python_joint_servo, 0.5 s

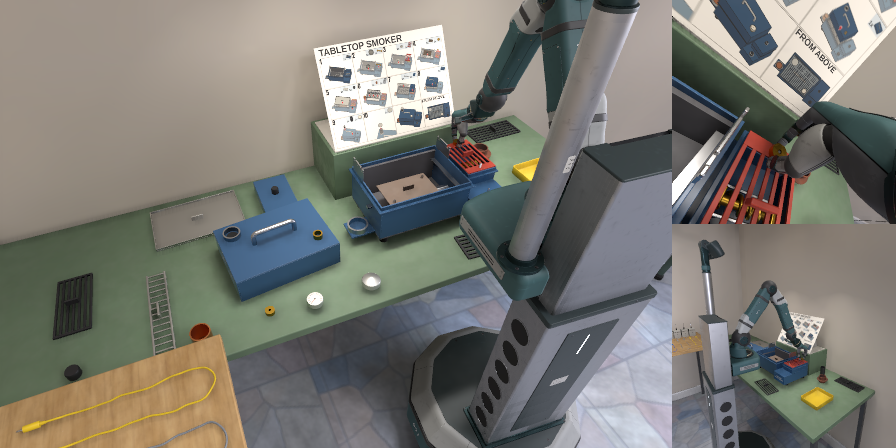R joints 4 27 131 -16 0, 531 -20 156, 1 0 -100, 100 -8 1, 10, tips 16 28 125, 15 62 126, 7 45 69. Torso joints 650. Base. Camera -532 672 960, 70 -18 -69, -28 -96 -3
arm.servo_j([0.074, 0.476, 2.284, -0.275, 0.004])
arm.gripper.move(0.010)
arm.move_thumb(0.016, 0.028, 0.125)
arm.move_index(0.015, 0.062, 0.126)
arm.move_middle(0.007, 0.045, 0.069)
torso.move(0.650)
base.move(0.000, 0.000, 0.000)

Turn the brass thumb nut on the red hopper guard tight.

arm.servo_j([0.075, 0.475, 2.283, -0.273, 0.004])
arm.gripper.move(0.011)
arm.move_thumb(0.001, 0.030, 0.125)
arm.move_index(0.030, 0.061, 0.126)
arm.move_middle(0.007, 0.045, 0.068)
